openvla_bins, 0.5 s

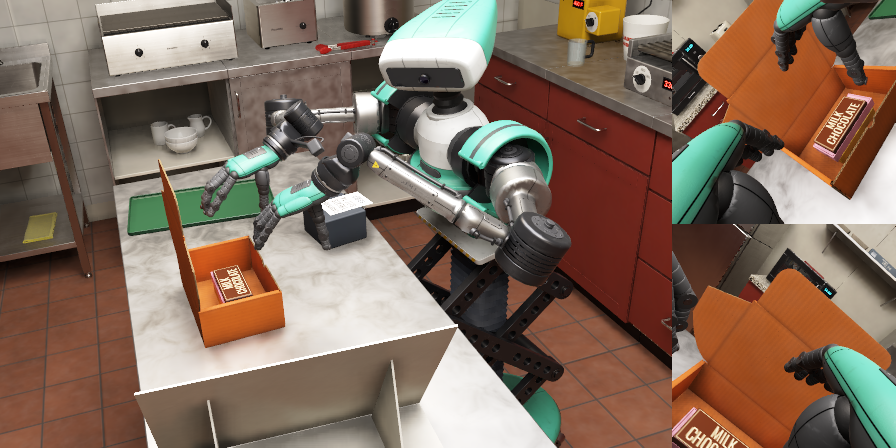R -192 -24 1424, -25 92 30, -84 -5 -54, 96, tips 15 -12 123, 21 106 124, 4 106 126, -13 107 122, -28 101 104. L -76 31 1319, -4 88 48, 99 10 -8, 96, tips 15 12 123, 21 -104 125, 4 -106 126, -13 -107 122, -28 -103 103. Base. Camera 842, -6 -88 -47

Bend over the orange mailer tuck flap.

106 98 102 95 98 177 255 128 128 128 128 128 128 128 128 128 128 128 128 128 128 128 128 128 128 128 128 128 255 128 128 128 128 128 128 128 128 128 128 128 128 128 128 128 128 128 128
